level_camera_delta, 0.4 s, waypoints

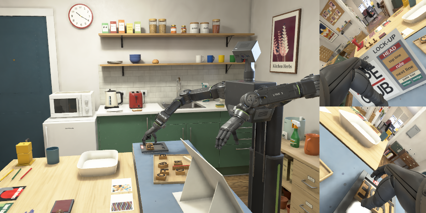R -74 550 1758, 1 100 -1, -99 1 -13, 58, tips 12 4 104, 20 74 105, 5 74 105, -8 34 55, -18 33 50. L 274 339 1061, 0 100 0, 92 0 39, 81, tips 13 10 103, 18 -89 104, 3 -90 105, -11 -90 102, -24 -88 86. Base. Camera 610, 0 16 99, 100 1 0

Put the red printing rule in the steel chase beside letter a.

R544486430500461500468t501516500i500484500m500485500r500500500l500500500 L500500500500500500500 B500500500
